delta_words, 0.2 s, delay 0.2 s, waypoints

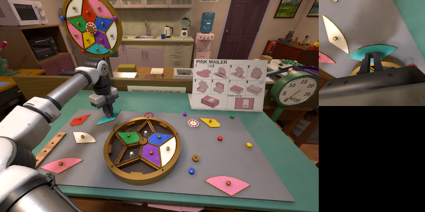R -236 386 484, -1 100 0, 53 0 85, 11. Base. Head 4 35. Camera 1341, 0 57 82, 100 0 0

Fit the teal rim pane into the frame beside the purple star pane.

R right 20 up 10 near 30 ccw 18 close 11 B500500500 E496502
